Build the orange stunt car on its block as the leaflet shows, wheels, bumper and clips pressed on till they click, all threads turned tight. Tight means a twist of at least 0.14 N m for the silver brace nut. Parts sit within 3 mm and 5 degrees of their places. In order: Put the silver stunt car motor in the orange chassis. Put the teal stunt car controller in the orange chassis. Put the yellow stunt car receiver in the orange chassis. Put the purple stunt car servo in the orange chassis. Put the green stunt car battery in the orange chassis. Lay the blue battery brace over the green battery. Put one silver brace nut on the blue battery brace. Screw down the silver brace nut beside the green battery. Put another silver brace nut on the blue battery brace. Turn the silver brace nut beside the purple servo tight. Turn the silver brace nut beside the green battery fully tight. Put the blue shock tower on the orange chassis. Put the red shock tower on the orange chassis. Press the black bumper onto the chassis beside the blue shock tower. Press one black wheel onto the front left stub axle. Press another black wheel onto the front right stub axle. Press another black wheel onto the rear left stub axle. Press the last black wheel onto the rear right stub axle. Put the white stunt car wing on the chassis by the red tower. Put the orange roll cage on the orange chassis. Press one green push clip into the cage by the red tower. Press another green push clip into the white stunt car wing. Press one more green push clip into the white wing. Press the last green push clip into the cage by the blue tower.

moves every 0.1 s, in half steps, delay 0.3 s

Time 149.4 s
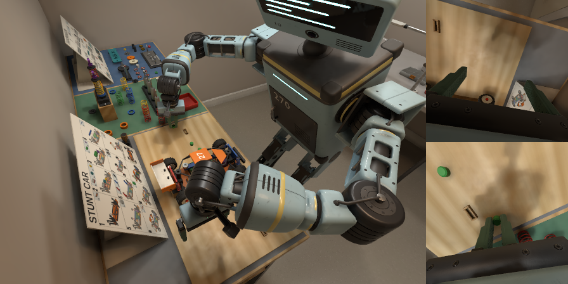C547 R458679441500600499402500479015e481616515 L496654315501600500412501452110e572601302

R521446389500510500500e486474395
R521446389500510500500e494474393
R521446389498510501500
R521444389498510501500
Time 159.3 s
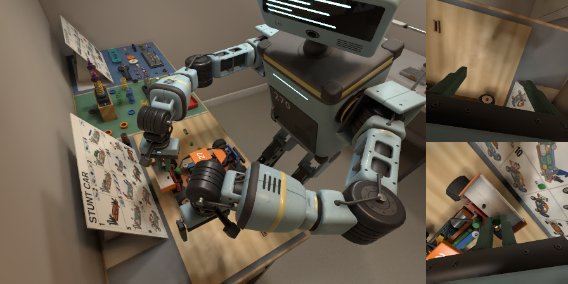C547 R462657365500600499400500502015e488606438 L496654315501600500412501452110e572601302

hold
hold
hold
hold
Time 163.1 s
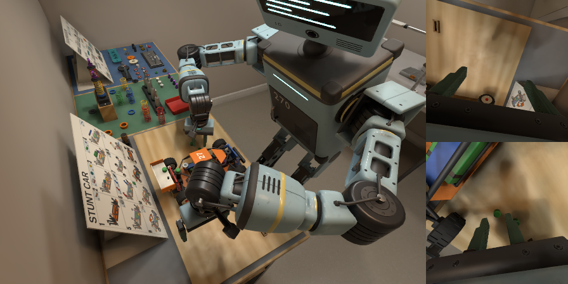C547 R489677412500600500400500503032e475620488 L496654315501600500412501452110e572601302

R500530500
R502524499
R500514500500498500468
R500506500
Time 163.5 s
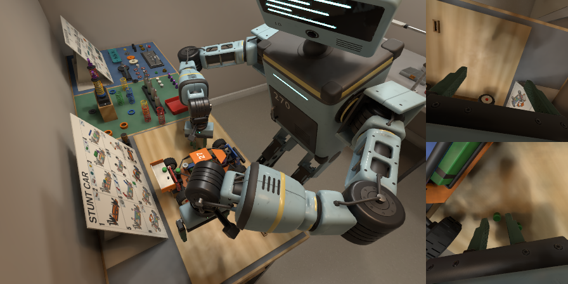C547 R489683412501600500400501503032e476622488 L496654315501600500412501452110e572601302

R500502500
hold
R500498500
R500484500
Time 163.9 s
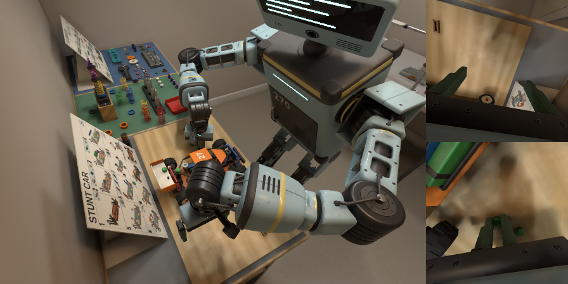C547 R490685412501600500400501503015e476624488 L496654315501600500412501452110e572601302

R498462497
R488434475
R476412449
R466402429
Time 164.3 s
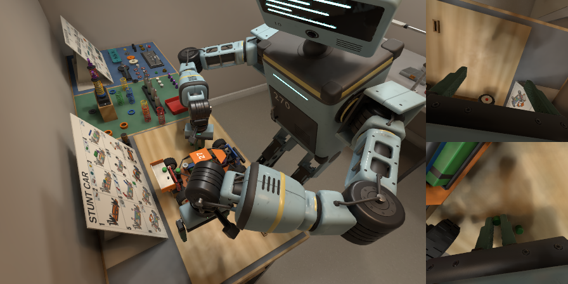C547 R490684412501600500400501503015e476623488 L496654315501600500412501452110e572601302

R465402419
R464402417
R461406416
R458432407
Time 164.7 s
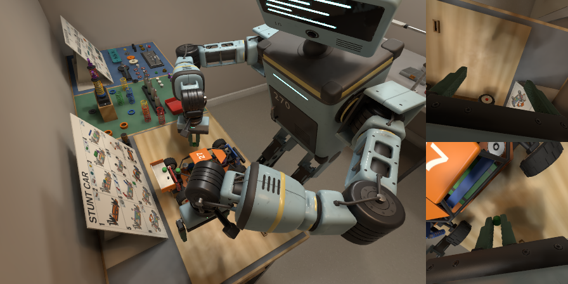C547 R484663400501600500400501502015e475615479 L496654315501600500412501452110e572601302

R457464400
R461490407
R466508420
R468518428
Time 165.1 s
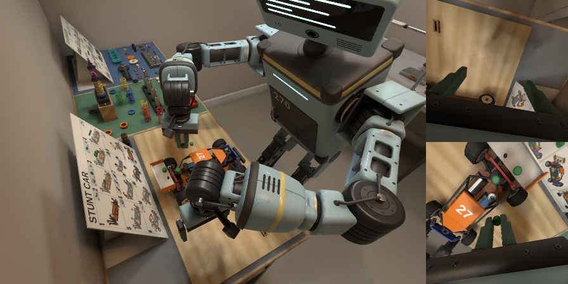C547 R475646380502600500400502502015e478604459 L496654315501600500412501452110e572601302

R471526441
R479538455
R487536473499498503500
R491520489
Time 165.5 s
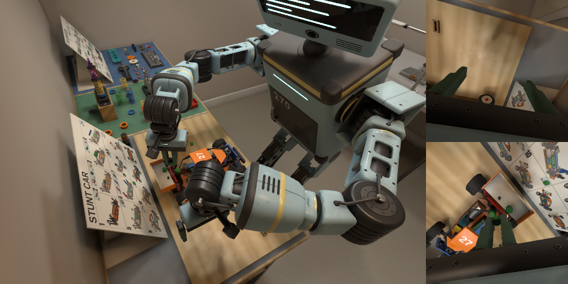C547 R468647362502600500400502502015e487601438 L496654315501600500412501452110e572601302

hold
hold
hold
R502508499
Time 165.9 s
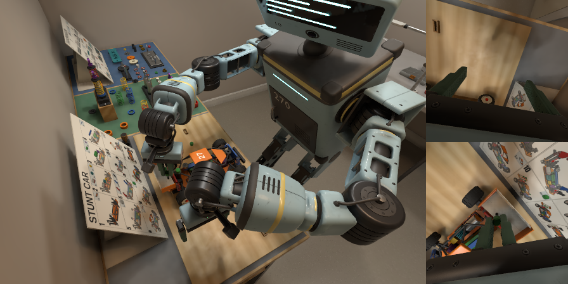C547 R466653357501600500400501502015e494603429 L496654315501600500412501452110e572601302

R502512499
R500514500
R500512500
R500512500
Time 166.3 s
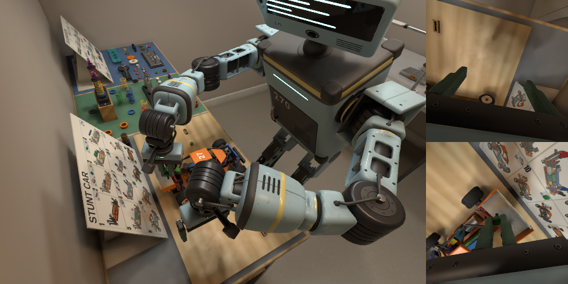C547 R466653357501600500400501502015e494603429 L496654315501600500412501452110e572601302

R500512500
R502512499
R502514499
R500514500
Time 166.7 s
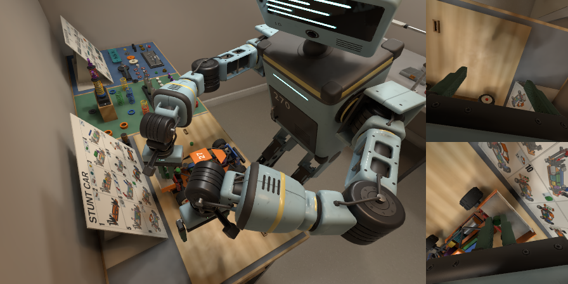C547 R466656357501600500400501502015e494605429 L496654315501600500412501452110e572601302

R500520500
R500526500
R500530500
R500532500
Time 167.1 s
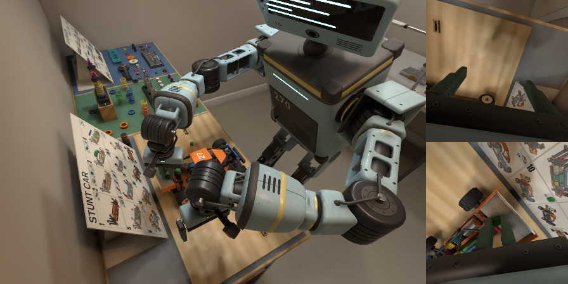C547 R466658357501600499400501502015e494606429 L496654315501600500412501452110e572601302

hold
hold
R500522500500500500500
R500512500
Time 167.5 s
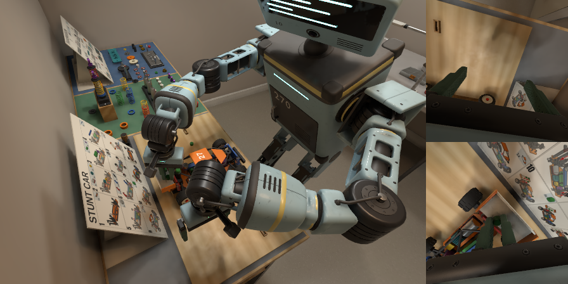C547 R466658357500600499400500502015e494606429 L496654315501600500412501452110e572601302

R500504500
R500498500
hold
hold
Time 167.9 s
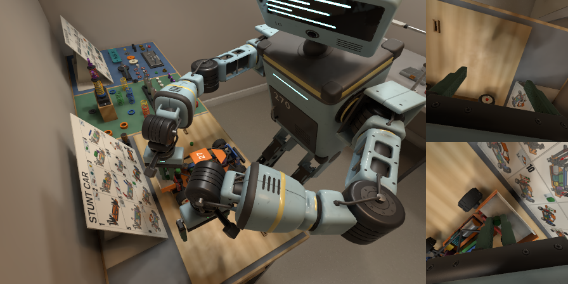C547 R466658357500600499400500502015e494606430 L496655315501600500412501452110e572601302

R500496500500500500510
hold
hold
R500502500
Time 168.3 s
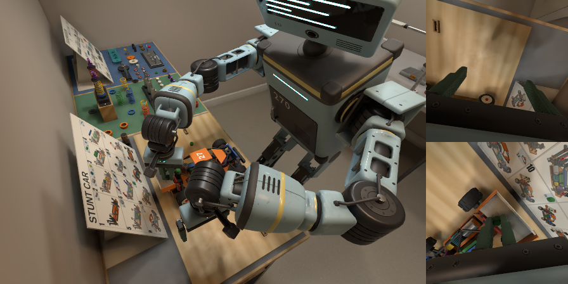C547 R466658357500600499400500502015e493606430 L496654315501600500412501452110e572601302

R500492500
R500474500
R503470514500504500507
R509480541500510500500
R512490562500516500500
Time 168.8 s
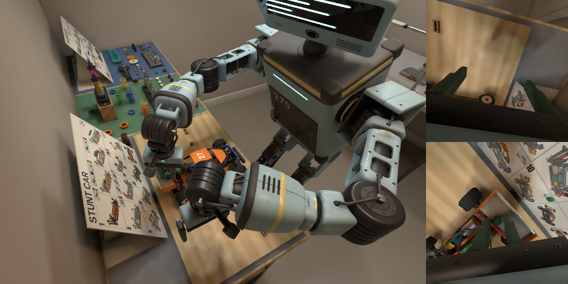C547 R466657357500600499400500502025e494605430 L496654315501600500412501452110e572601302

R515494574500518500500
R520492588499522498500
R520492583501520497500
R514498561502514499500
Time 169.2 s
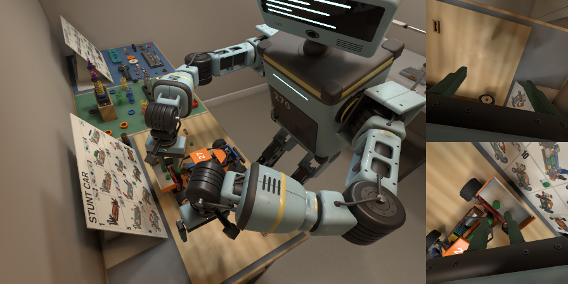C547 R468652365500600499400500509032e486604440 L496654315501600500412501452110e572601302

R510502538502510499500
R508504530501508497500
R509516541501510497500
R513538559502514499500
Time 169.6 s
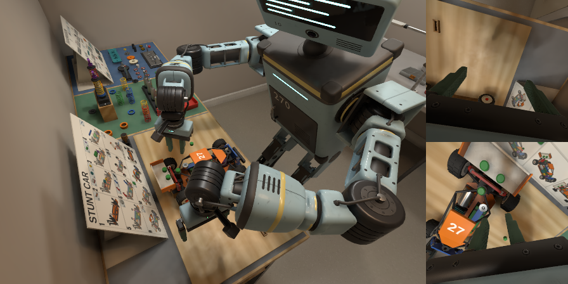C547 R471651380500600499402500521032e478605459 L496654315501600500412501452110e572601302

R518556575500518500500
R522566587500522500500e492532590
R523570593502522499500e497530592
R523572593502522499500e503532590
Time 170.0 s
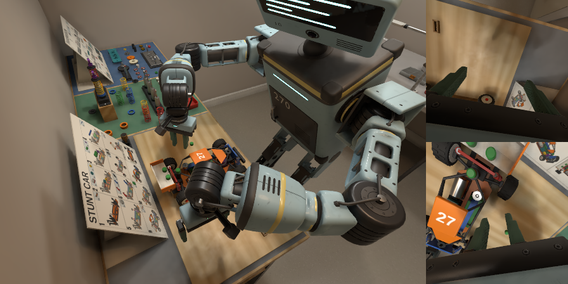C547 R474655391500600499405500530032e475608468 L496654315501600500412501452110e572601302

R520564583502520499500e509528580
R515548563502516499500
R508530539500510500500
R505514518
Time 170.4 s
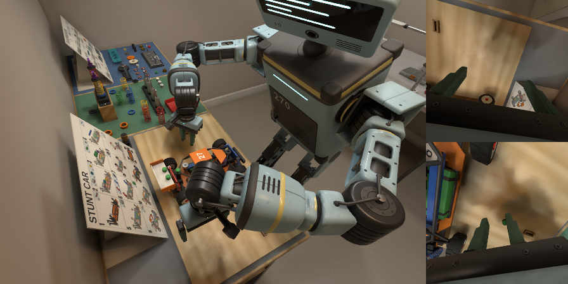C547 R478670411500600499411500546032e475616488 L496654315501600500412501452110e572601302

R502502503
hold
hold
R497512499501500497500
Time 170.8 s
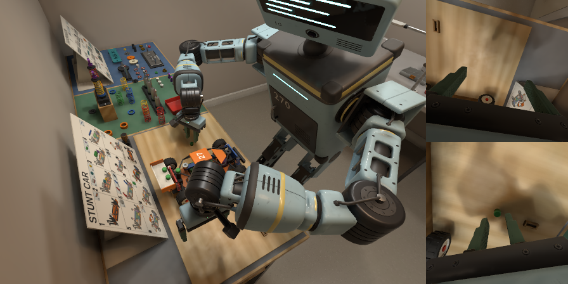C547 R481677420500600499415500553032e477619498 L496654315501600500412501452110e572601302

R495526499
R497532499
R500530500
R500524500
R500516500500500500468
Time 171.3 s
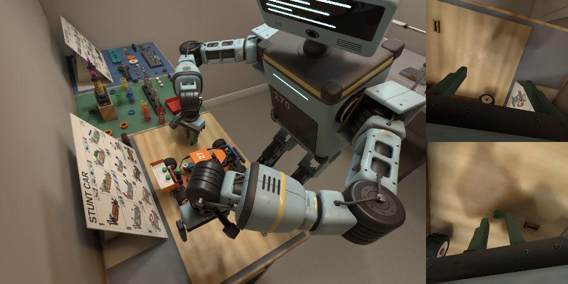C547 R480680420501600500415501553032e477620497 L496654315501600500412501452110e572601302

hold
hold
hold
R500498500
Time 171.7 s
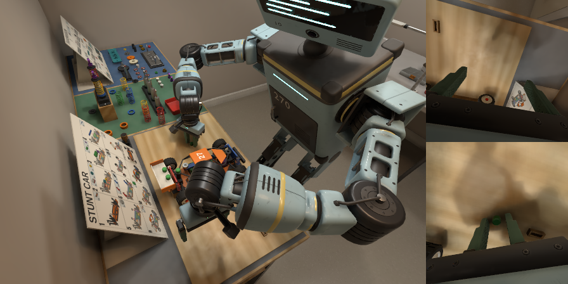C547 R480685420501600500415501553026e477623497 L496654315501600500412501452110e572601302

R500482500
R504464495500502500500
R527448478500512500500
R552438459500522500500
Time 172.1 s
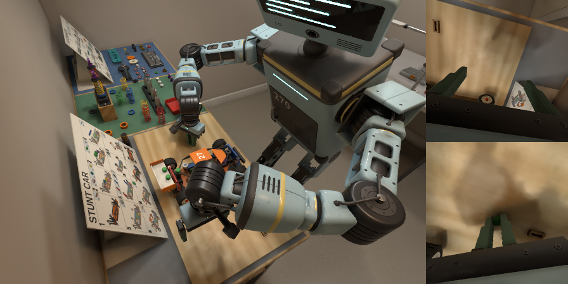C547 R480685420501600500415501553015e477623497 L496654315501600500412501452110e572601302

R566430446501526502500
R570430441502526499500e491472427
R572434440502528499500e494466418
R575440438500530500500 L500500500
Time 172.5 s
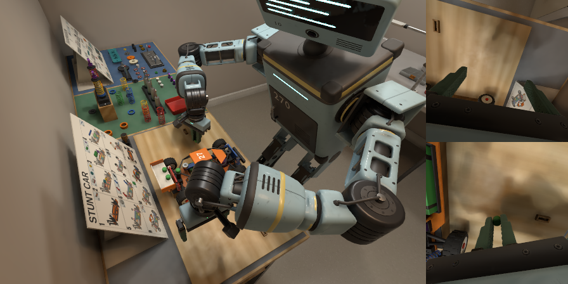C547 R488673414501600500422501562015e476619493 L496654315501600500412501452110e572601302

R582456434500532500500
R583472436500534500500
R567484448500528500500
R547492462499518498500
